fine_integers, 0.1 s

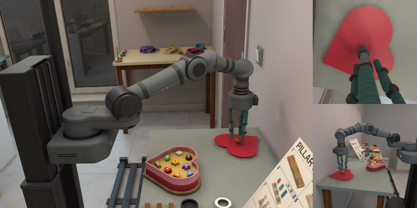R 663 227 53, -1 0 -100, -49 -87 0, 39. Base. Camera 404 -950 696, -7 92 -38, 100 6 -6
66255,22716,5272,-30369,8014,92,3881,0,0,0

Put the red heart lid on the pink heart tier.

66331,22651,5072,-30355,7982,59,3881,-1,-17,0
